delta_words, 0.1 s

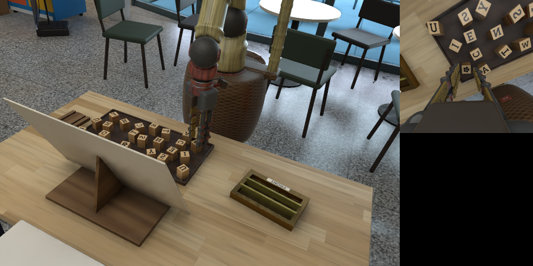R 37 603 813, 0 100 0, -64 0 77, 37. Base. Camera 668, 4 59 81, 100 -7 0

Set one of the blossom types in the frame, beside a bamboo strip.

R down 10 tipaway 0
